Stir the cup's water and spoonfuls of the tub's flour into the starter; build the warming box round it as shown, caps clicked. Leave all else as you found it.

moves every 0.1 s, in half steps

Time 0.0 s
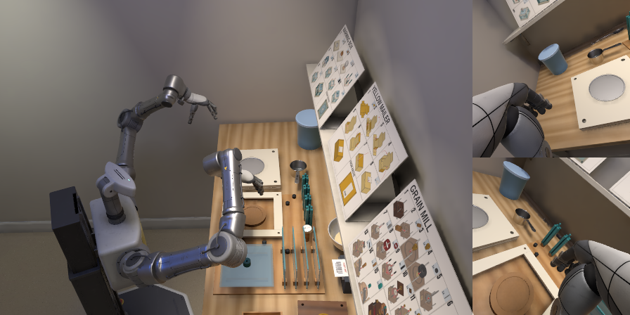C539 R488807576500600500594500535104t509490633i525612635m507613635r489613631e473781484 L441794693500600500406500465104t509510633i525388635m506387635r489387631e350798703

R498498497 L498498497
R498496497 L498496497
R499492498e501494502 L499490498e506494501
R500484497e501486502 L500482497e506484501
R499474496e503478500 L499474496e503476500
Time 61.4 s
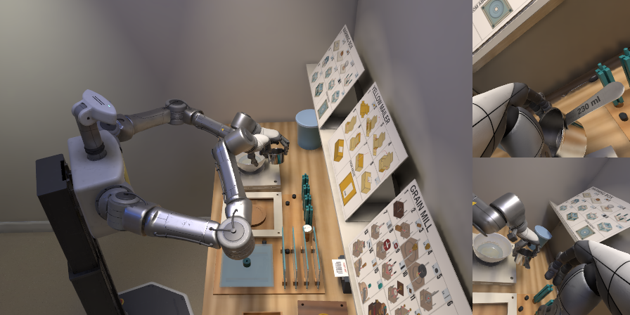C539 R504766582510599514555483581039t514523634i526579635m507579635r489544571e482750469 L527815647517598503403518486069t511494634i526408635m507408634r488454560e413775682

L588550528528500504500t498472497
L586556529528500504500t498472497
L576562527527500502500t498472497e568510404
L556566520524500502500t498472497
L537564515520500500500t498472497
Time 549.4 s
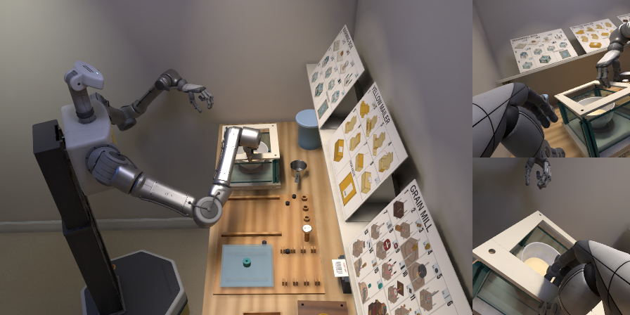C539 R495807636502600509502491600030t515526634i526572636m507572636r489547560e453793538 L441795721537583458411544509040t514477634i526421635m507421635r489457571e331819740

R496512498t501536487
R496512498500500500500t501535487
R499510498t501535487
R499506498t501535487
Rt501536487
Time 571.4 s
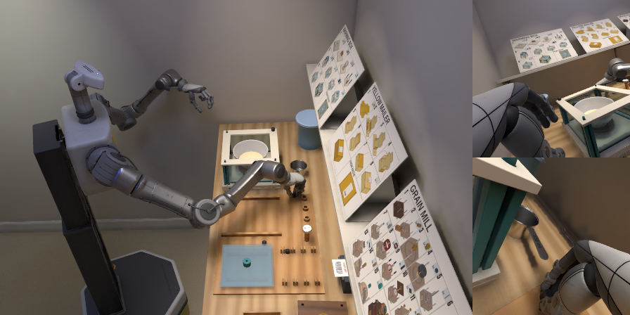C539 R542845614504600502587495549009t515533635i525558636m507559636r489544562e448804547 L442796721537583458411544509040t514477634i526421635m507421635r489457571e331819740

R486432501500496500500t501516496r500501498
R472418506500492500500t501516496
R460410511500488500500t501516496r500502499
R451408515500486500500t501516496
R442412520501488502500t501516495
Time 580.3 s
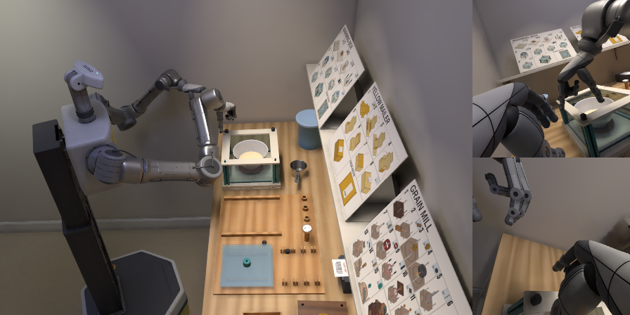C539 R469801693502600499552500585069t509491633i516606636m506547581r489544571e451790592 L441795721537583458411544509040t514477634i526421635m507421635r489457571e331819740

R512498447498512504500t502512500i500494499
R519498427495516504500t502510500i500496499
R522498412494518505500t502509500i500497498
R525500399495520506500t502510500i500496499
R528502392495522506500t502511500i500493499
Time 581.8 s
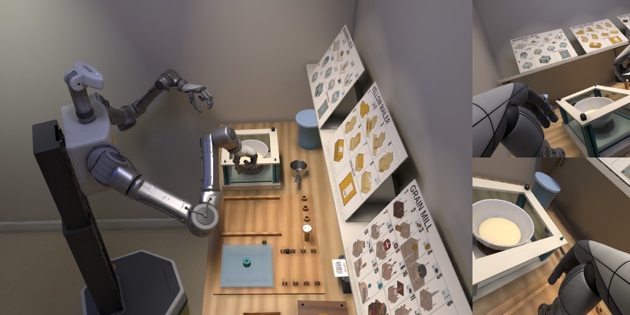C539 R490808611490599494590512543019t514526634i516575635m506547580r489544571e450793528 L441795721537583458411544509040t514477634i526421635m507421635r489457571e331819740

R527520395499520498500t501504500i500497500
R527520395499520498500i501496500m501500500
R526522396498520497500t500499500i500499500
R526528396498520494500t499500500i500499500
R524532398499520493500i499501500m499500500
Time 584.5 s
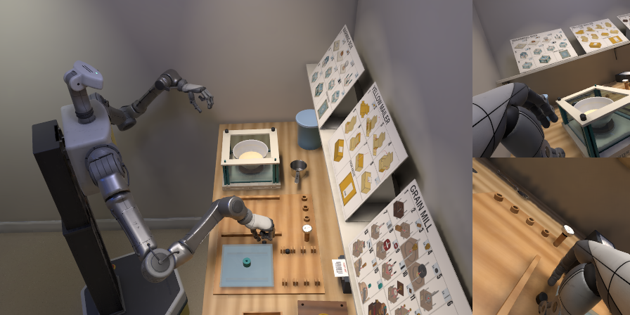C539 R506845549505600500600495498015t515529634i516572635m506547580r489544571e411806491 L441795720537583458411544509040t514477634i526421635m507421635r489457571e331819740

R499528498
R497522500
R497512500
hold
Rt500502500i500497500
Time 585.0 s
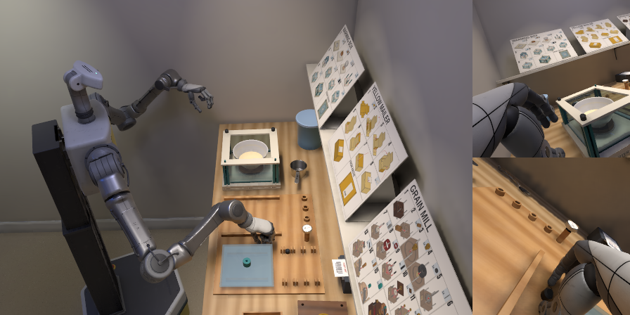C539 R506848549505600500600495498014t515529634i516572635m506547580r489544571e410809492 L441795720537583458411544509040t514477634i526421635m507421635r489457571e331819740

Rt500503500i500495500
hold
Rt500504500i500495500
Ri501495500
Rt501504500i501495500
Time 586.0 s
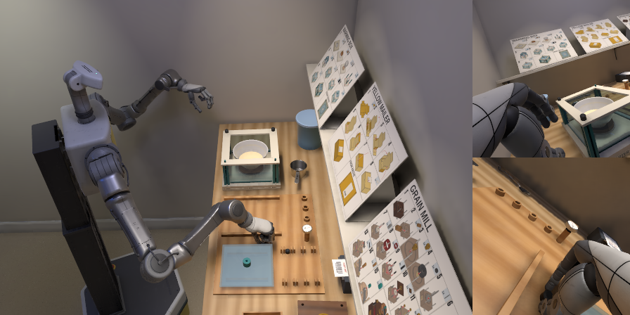C539 R506848549504600500600496498008t515530635i517561636m506547580r489544571e410808492 L441795720537583458411544509040t514477634i526421635m507421635r489457571e331819740

Rt502513496i502490496m501500496r500500497
Rt502515496i502489496
Rt502516496r500500497
Rt501515496m500500497r500500497
Rt501515496m500500497r500500497
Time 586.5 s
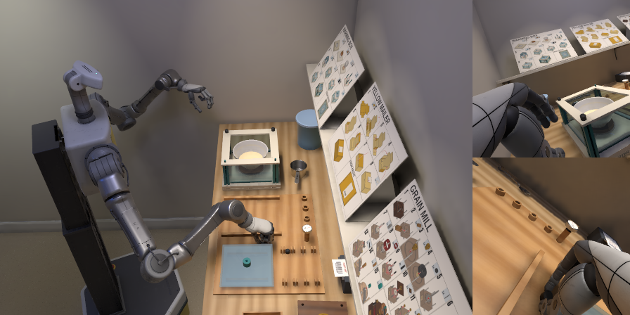C539 R506848549504600500600496498006t515531635i518559635m507547576r489544567e410808492 L441795720537583458411544509040t514477634i526421635m507421635r489457571e331819740

Rt501515496m500500497r500500497
R500494500t501515496m500500497r500501497
R500478500t501515496m500500497r500501497
R500456503499498498500t501513497i501491497m500500497r500501497
R499440506499492498500t501509498i501494498m500501497r500501498
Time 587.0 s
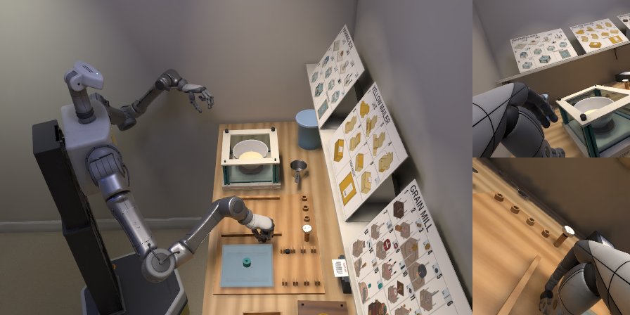C539 R506842549505600500600495500006t515532634i517561636m507547570r489545562e411807491 L441795720537583458411544509040t514477634i526421635m507421635r489457571e331819740

R502426516500484500500t501507499i501495499m500501499r500501500e527456486
R506416534500476500500m500501501r500500502e539448492
R511416550500472500500i501493498m500500502
R515422565501472502500t501508498i501491497
R518428575501476502500t501509497i501490496m500500499r500500499
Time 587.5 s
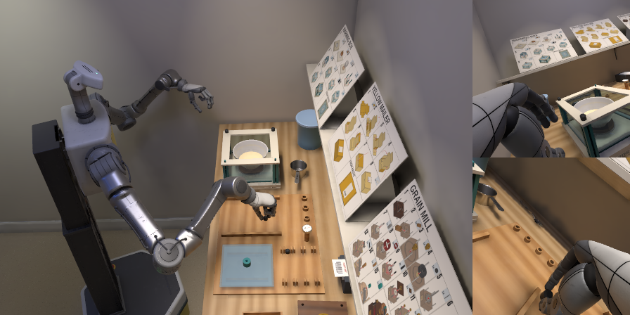C539 R509821562505600500597495522006t515532635i518561636m507548571r489545563e422795491 L441795720537583458411544509040t514477634i526421635m507421635r489457571e331819740

R518436582500480500500t501511497i501489496r500501498
R517448591500482500500t501510497i501491497m500500498
R517456593500486500500t501507499i501495499
R517462596502490499500t500507498m500500501r500500501
R516468599502492499500t500507499i501494498r500499502
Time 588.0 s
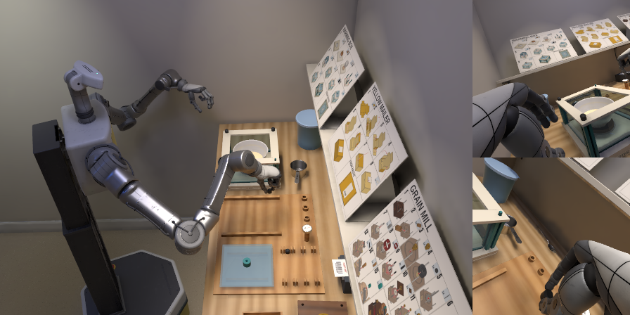C539 R515809587504600501593496535006t516532634i517562636m507548570r489546562e439791508 L441795720537583458411544509040t514477634i526421635m507421635r489457571e331819740

R516472599500492500500t500506499m500500502
R515476600500492500500t500506499i501493498
R515478600502494499500t500508498i501493498r500500501
R516478599502494499500t500509498i501492498
R515480597500494497500t500510498i501491497m500500499r500500499
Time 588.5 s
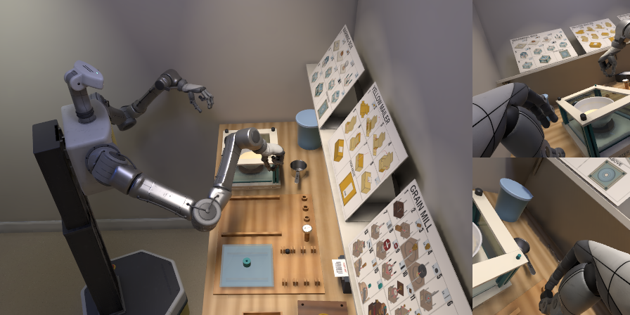C539 R520804612504600501591496541006t515532635i517561636m507548571r489545564e452789531 L441795721537583458411544509040t514477634i526421635m507421635r489457571e331819740

R515482597500494497500t501511497i502489496m500500498r500501498
R514490590502494499500t501512497i502488496m500500497
R512500574502492499500t501513496i502487495r499501498
R508510552502492499500t501513496
R505518529t501513496
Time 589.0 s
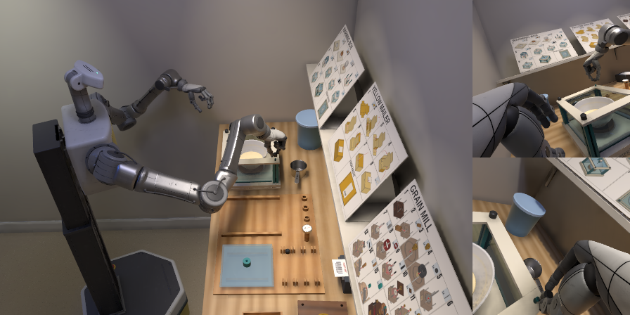C539 R524803636504600501588497547006t515532634i517560636m507548568r489546561e458786551 L441796721537583458411544509040t514477634i526421635m507421635r489457571e331819740

R501516512502498499500t500514497i502488496
Rt500510497i501492497
Rt500507498i501495498m500500501
Rt500507498i501494498m500500502r501499502
Rt500507499
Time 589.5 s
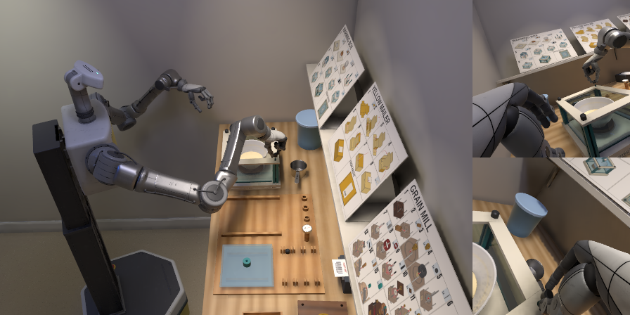C539 R524805637504600501588496548006t515532634i517561636m507548570r489546562e457787552 L441795721537583458411544509040t514477634i526421635m507421635r489457571e331819740

Rt500507499m499500502r500499503
Rt500507499
R499498496t499507498m500500502
Rt499507498
R499498496t499507498
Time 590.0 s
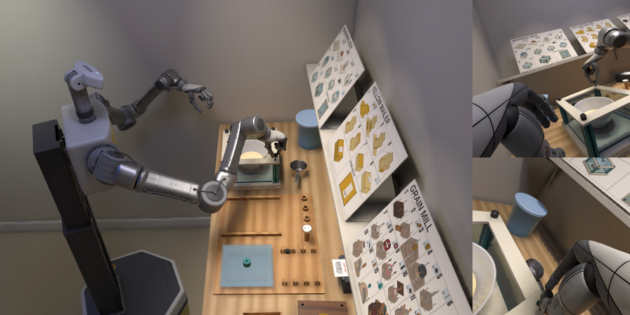C539 R524805637504600501588496548006t515532635i517562636m507548572r489545564e457787552 L441795721537583458411544509040t514477634i526421635m507421635r489457571e331819740

Rt499506499
Rt499506499
R498500497t499506499
R495504496502498496500t499507498
R494510495504498495500t499507498
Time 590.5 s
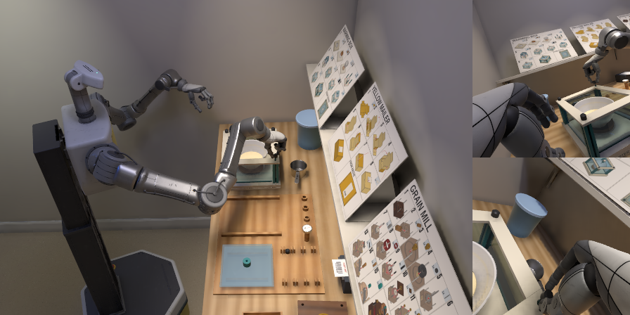C539 R524806636505600502587495548007t515532635i517561636m507548572r489545564e457788551 L441795721537583458411544509040t514477634i526421635m507421635r489457571e331819740

R495512494503500498500t499507498
R496510495t499507498
R499508498502500499500t499507498
R499508498t499507498
Rt499507499
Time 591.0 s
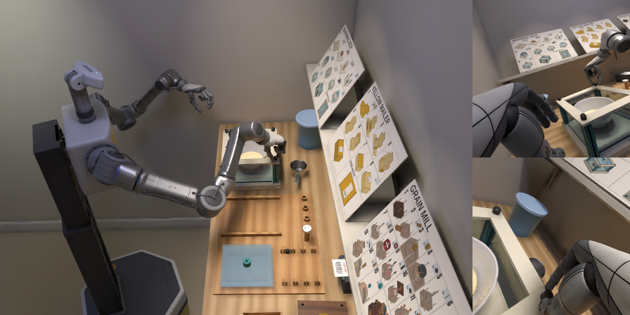C539 R524809636507600503587492548007t515532634i517561636m507548572r489545564e456791550 L441795721537583458411544509040t514477634i526421635m507421635r489457571e331819740

Rt499507499
Rt499507499
Rt499507498
Rt499507498
R499502498t499507498e503496500
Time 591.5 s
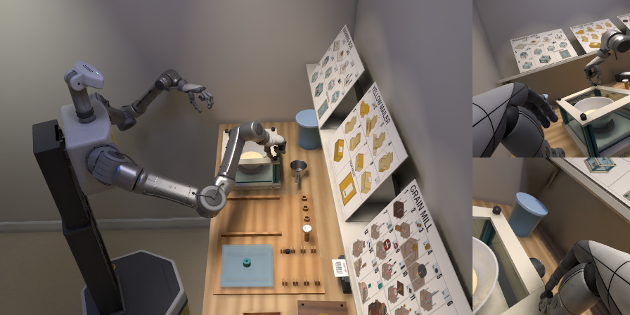C539 R524809636507600503587492548007t515532635i517561636m507548572r489545564e456791550 L441795721537583458411544509040t514477634i526421635m507421635r489457571e331819740

R499506498t499507498
Rt499507498
R498500497t499505499i501495499
Rt499502500i500498500
Rt500499500i500500499
Ri500500499
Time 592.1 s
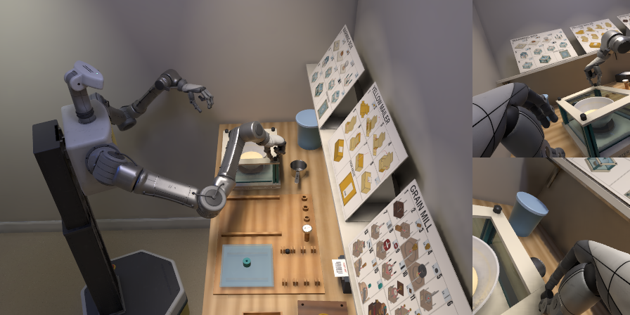C539 R523810636507600503587492548007t515531635i517562636m507548572r489545564e456791549 L441795721537583458411544509040t514477634i526421635m507421635r489457571e331819740

Rt500499500i500501500
Rt500499500i500501500
Rt499496500i499503500
Rt499493500i499508500m500500502r500499502
Rt498490500i499512500m500498504r500499505
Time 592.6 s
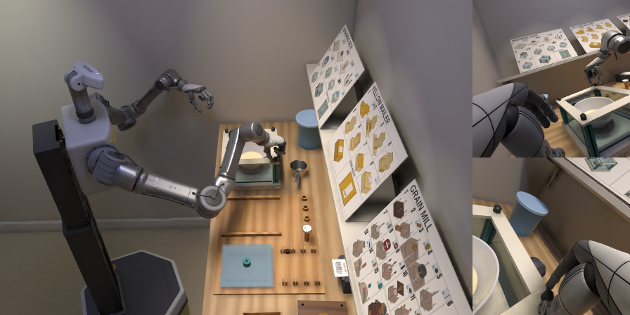C539 R524810636507600503587493548014t515527634i516568636m507548574r489545565e456791549 L441795721537583458411544509040t514477634i526421635m507421635r489457571e331819740

Rt498490500m499499505r500499505
Ri500505500m499499504r501499505
hold
Rm500500502
Rt500498500m500500502r500500501
hold
Rt500500499
hold
R498496497t500501500
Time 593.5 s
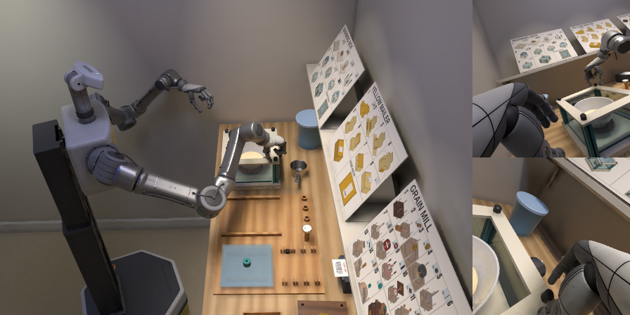C539 R524810636507600503587493548024t514521634i517575636m507546580r489543571e456791549 L441795721537583458411544509040t514477634i526421635m507421635r489457571e331819740

R499480498
R499462498t500500501i500497500
R499456493500492500500t501504501
R499462483500480500500t501505500
R501486449500472500500t501506500
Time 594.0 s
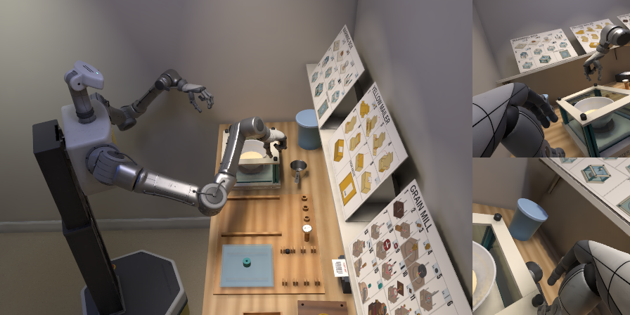C539 R524802635506600503584493554019t514524634i517573636m507546580r489543571e457786547 L441795721537583458411544509040t514477634i526421635m507421635r489457571e331819740

R503510416500468500500t500502499i500498499
R503524396501468502500t500505499i500494498m500500499r500500499
R505526389501472502500t500502500i499500500m500501500r499500500
R505528389500474503500t500502500i500499500r500500499
R505530392498476501500t500505499i501496499m500500499r500500498
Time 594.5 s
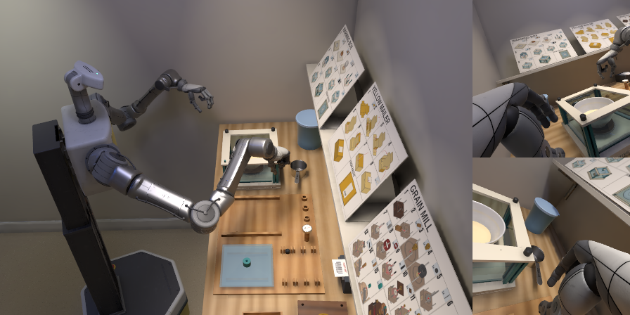C539 R525807612505600505567493574014t515529634i516570635m507547579r489543571e451786524 L441795720537583458411544509040t514477634i526421635m507421635r489457571e331819740

R505530392500476500500t500500501i500502500m500500501r500500501
R505530392501474502500t500499501r500500501
R503530394500474503500
R503532394498476501500t500499500
R503532394498476501500
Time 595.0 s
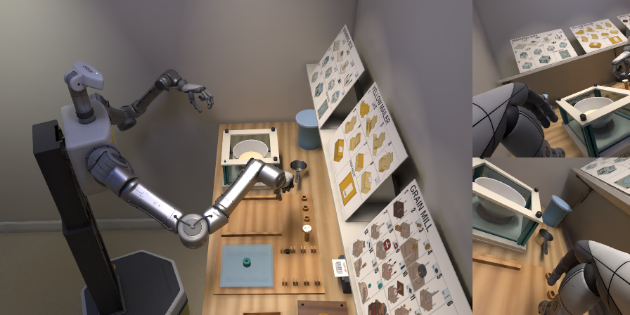C539 R526816583504600505547493588015t515529634i517572635m507547580r489543571e442784507 L441795720537583458411544509040t514477634i526421635m507421635r489457571e331819740

R505530395498476501500
R505530395498476501500
R505532395498474501500
R503538399498474501500
R503544406498474501500
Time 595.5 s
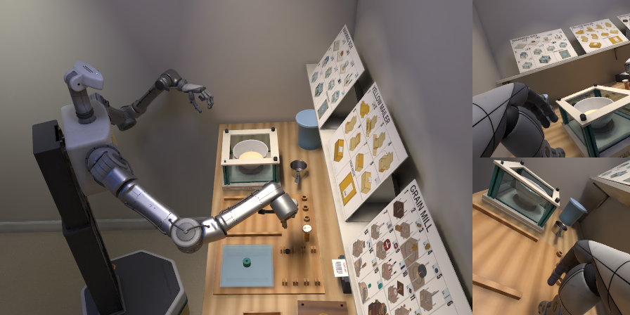C539 R527825553502600506526494596015t515529634i517573635m507547580r489543571e439782502 L441795720537583458411544509040t514477634i526421635m507421635r489457571e331819740

R502548425498474501500
R501548446498476501500
R499540466496482501500
R496528482496488501500
R498512494
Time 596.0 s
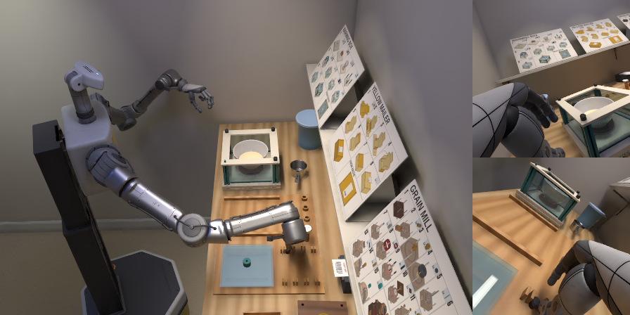C539 R528838537500600506504494600015t515529634i517573635m507547580r489543571e444782508 L442795720537583458411544509040t514477634i526421635m507421635r489457571e331819740

hold
hold
hold
hold
hold
R497496502
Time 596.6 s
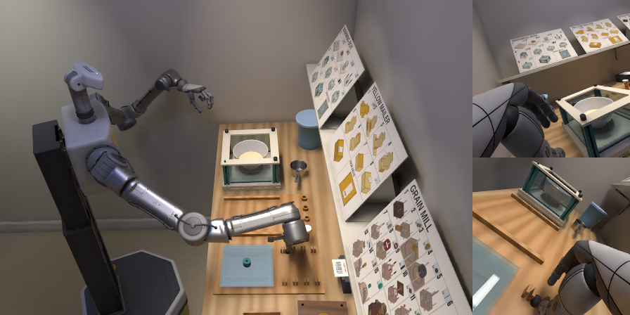C539 R528839537500600505504495600015t515529634i517573635m507547580r489543571e445782509 L441795720537583458411544509040t514477634i526421635m507421635r489457571e331819740

hold
hold
hold
R497512502
R497526502
R497532502
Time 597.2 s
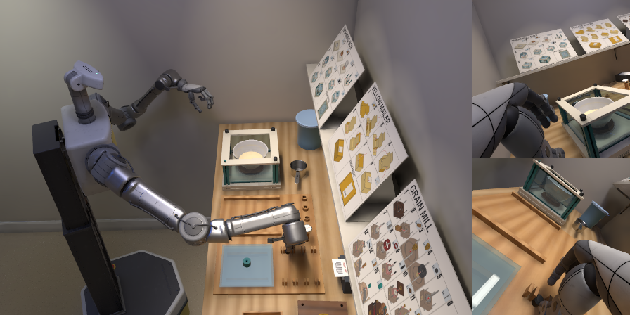C539 R528842537500600505504495600015t515529634i517573635m507547580r489543571e445784510 L441795720537583458411544509040t514477634i526421635m507421635r489457571e331819740

R498530501
R497526502
R496520501
R496510501
R496502501
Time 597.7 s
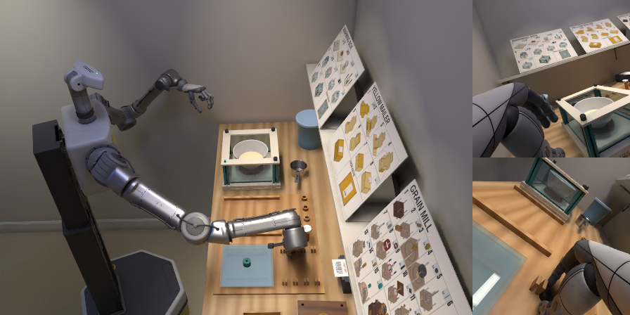C539 R528848537500600505504495600015t515529634i517573635m507547580r489543571e445786513 L441795720537583458411544509040t514477634i526421635m507421635r489457571e331819740

Rt501504500i500498500
Rt501505500i500496500
hold
Rt501506500i500496500
Rt501506500i500496500
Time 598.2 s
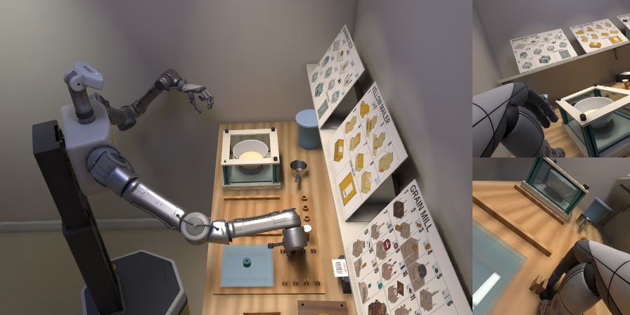C539 R528848537500600505504495600011t515530635i517569635m507547580r489543571e445786513 L441795720537583458411544509040t514477634i526421635m507421635r489457571e331819740

Rt501507499i500496500
Rt501508499i500495500
Rt501509499i500495500
Ri500495500
Rt501505499i500499500
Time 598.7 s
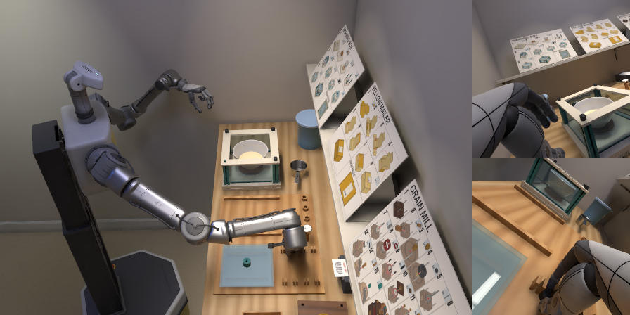C539 R528848537500600504504496600007t515532636i517564636m507547580r489543571e445786513 L441795720537583458411544509040t514477634i526421635m507421635r489457571e331819740

Rt501510497i501495498m500500499r500500499
Rt502514496i502491497m500500496r500500497
Rt502517495i502489496
Rt502516496r500500497
Rt502516496m500500497r500500497
Rt502516496m500500497r500500497
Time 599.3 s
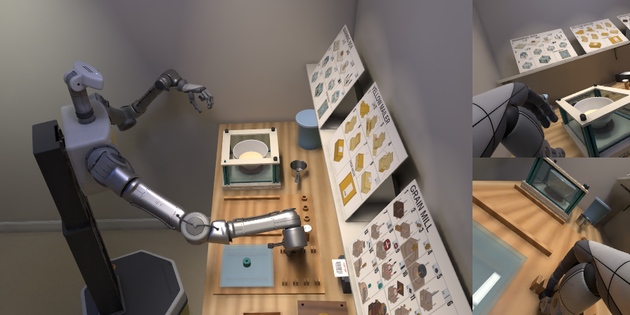C539 R528848537500600504504496600005t516533635i518562635m507547577r489543568e445786513 L441795720537583458411544509040t514477634i526421635m507421635r489457571e331819740

Rt502516496m500500497r500500497
Rt502516496m500500497r500501497
hold
R497496502t502516496m500500497r500501497
R497484502
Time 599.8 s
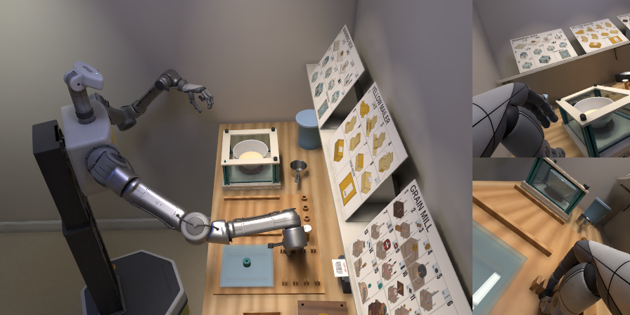C539 R528848537500600504504496600005t516533635i517562635m507547572r489544563e445786513 L441795720537583458411544509040t514477634i526421635m507421635r489457571e331819740

R498468501t501513496i501491497m500500497r500501498
R497454500t501508498i501494498m500501497r500502499
R494442505t501507498i501495498m500501499r500501500e496474482
R486434518502502499500t501506498i501493498m500500502r500500502
R475432537500504500500i501492498
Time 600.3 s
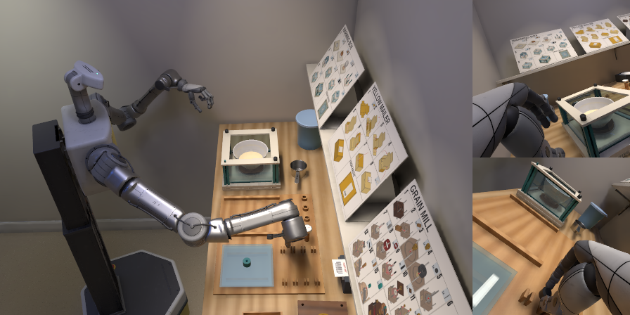C539 R528837538500600505504495600005t516535635i517564636m507548569r489546561e443781507 L441795720537583458411544509040t514477634i526421635m507421635r489457571e331819740

R460438559500506500500t501508498i501491497
R451446576503508500500t501509498i501490497m500500499
R444458584503506500500t501511497i501489496r500501499
R442468588503506500500t501513497i502489497m500501498r500501498
R442474591503506500500t501514496i502488496m500501498
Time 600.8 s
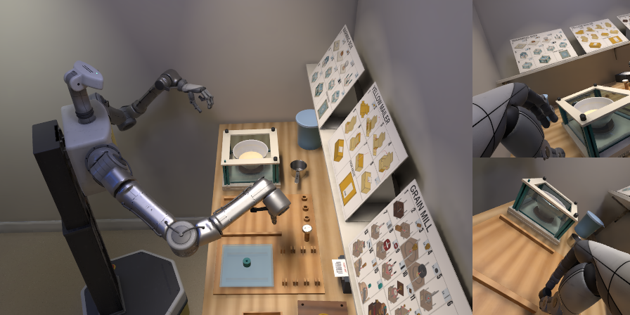C539 R515823559501600504511496599005t516534635i517563635m507548570r489546562e436781497 L441795720537583458411544509040t514477634i526421635m507421635r489457571e331819740

R442474591501506502500t501513496
R442476591501504502500t501512497r500500499
R443478593503504500500t501512497
R442476591503506500500t501512497e511504514
R443476590503506500500t501513496
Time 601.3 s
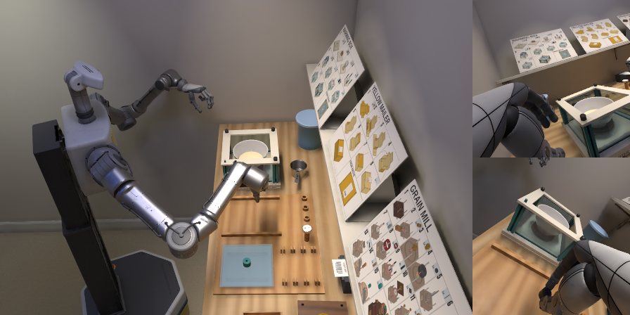C539 R500816584501600504516496599005t516534635i517563635m507549568r489546560e436782498 L441795720537583458411544509040t514477634i526421635m507421635r489457571e331819740

R443476590502504499500t501513496
R443476590502504499500t501513496
R442476588502506499500t501513497
R440476589501506502500t501513497
R442476591501504502500t501513497
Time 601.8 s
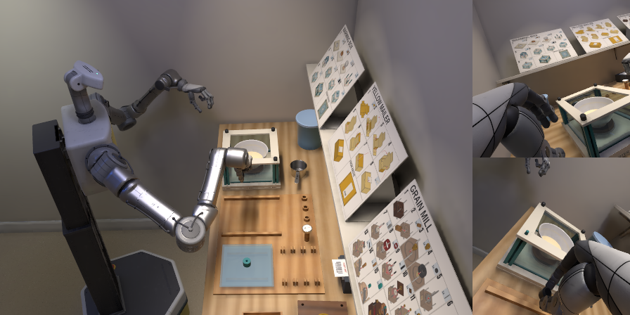C539 R484810609501600505521495598005t516535635i517563635m507549568r489546560e442786507 L441795720537583458411544509040t514477634i526421635m507421635r489457571e331819740

R443478590502504499500t501513496
R442478588502506499500t501513496
R446480580500506500500t501513496
R453484570502504499500t501513496
R465490553503506500500t501513496
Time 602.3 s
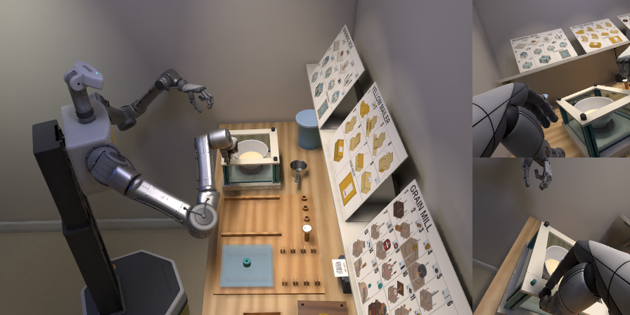C539 R470805632502600505526495596005t516535635i517563636m507549568r489546560e450790525 L441795721537583458411544509040t514477634i526421635m507421635r489457571e331819740

R477496533503506500500t501513496
R487500515502504499500t501511497i502489497
Rt500507498i501493498
R497498500t500506498i501494498m500499502r500499502
Rt500506499i501493498
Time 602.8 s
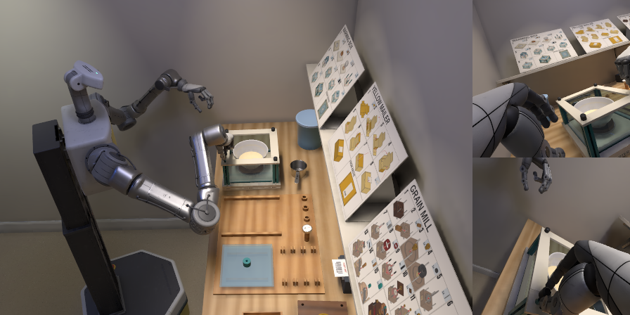C539 R467805637502600506529494595006t516534635i517563636m507549568r489546561e451791530 L441795721537583458411544509040t514477634i526421635m507421635r489457571e331819740

Rt500506499m500499503r500499503
Rt500507499
hold
R498500494
R498500494498500501500
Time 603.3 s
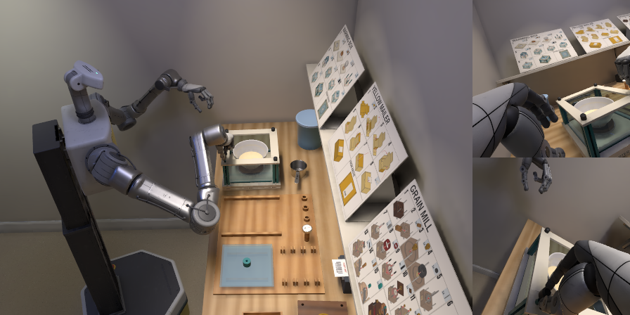C539 R467805637502600506529494595005t516534635i517563636m507548571r489545564e451791530 L441795721537583458411544509040t514477634i526421635m507421635r489457571e331819740

R499500496
hold
hold
R499504496506502501500
R501508494510502503500
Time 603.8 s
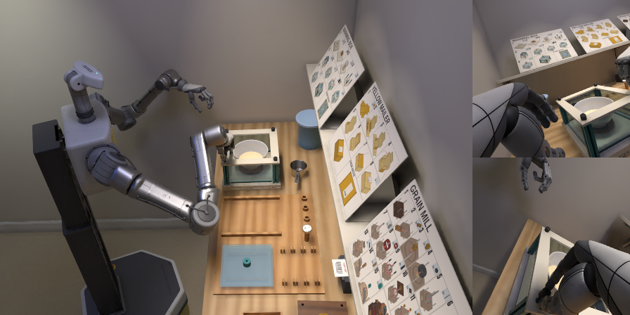C539 R468806637501600506530494595005t516534635i517564636m507548571r489545564e450792529 L441795721537583458411544509040t514477634i526421635m507421635r489457571e331819740

R499510493507500502500
R499508496
R499508498501500502500
R499508498
R499506498
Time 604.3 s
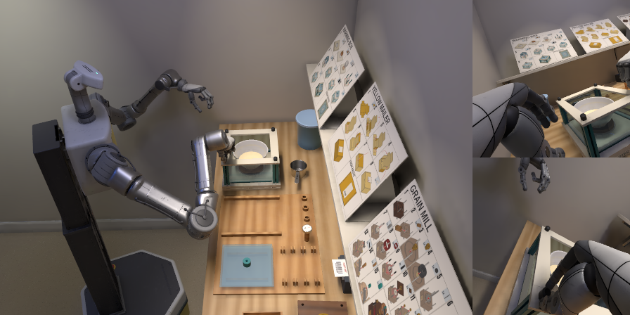C539 R468808636500600510530491595005t516534635i517564636m507548571r489545564e448795527 L441795721537583458411544509040t514477634i526421635m507421635r489457571e331819740

hold
hold
hold
R499500498
R499504498
hold
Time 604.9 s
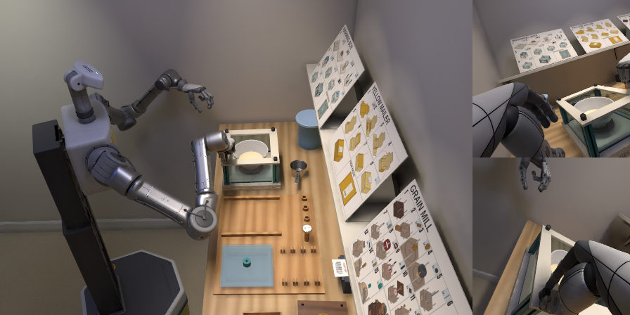C539 R468810636500600510530491595005t516534635i517563636m507548571r489545564e448795527 L441795721537583458411544509040t514477634i526421635m507421635r489457571e331819740

Rt500505498i501494498m500500501
Rt500502500i500498500
Rt500499500i500501500m500500499
Rm500500499
Rt500499500i500501500
Rt500499500i500501500
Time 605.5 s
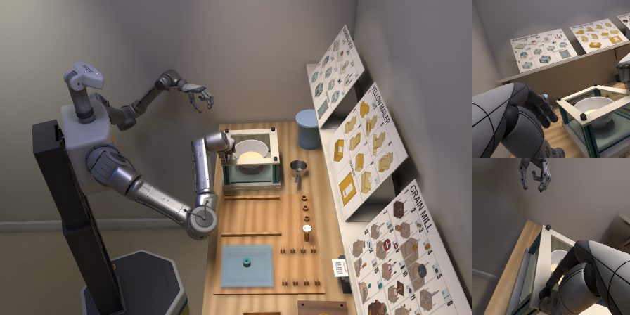C539 R468810636500600510530491595008t515532635i517565636m507548571r489545564e448795527 L441795721537583458411544509040t514477634i526421635m507421635r489457571e331819740

Rt499497500i499503500
Rt499495499i499507499m500500502r500499502
Rt499493499i499509499m500501504r500499505
Rt499496499m500500504r500499506
Rm499501504r500499505
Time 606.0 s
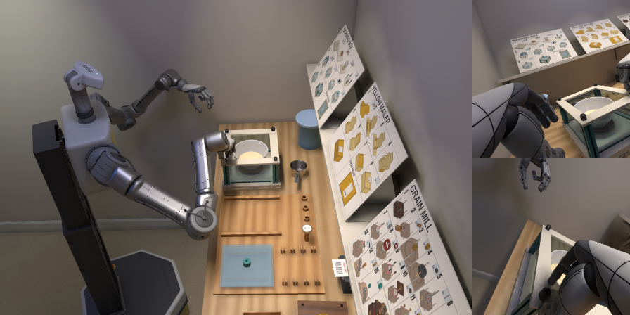C539 R468810636500600510530491595019t514526634i516573635m507548574r489544568e448795527 L441795721537583458411544509040t514477634i526421635m507421635r489457571e331819740

Rt500501500m499500502
Rm500500502
Rm500500502r500500501
Rm500500502
Rm500500502
hold
Rm500500502
R498488497m500499501
R496476498m500499501
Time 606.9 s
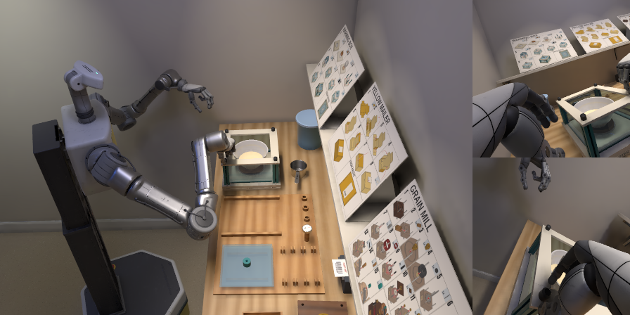C539 R468809636500600510530491595018t515527634i516575635m507547580r489543571e448795527 L441795721537583458411544509040t514477634i526421635m507421635r489457571e331819740

R497466500
R499464498
R499472498
R499478498
hold
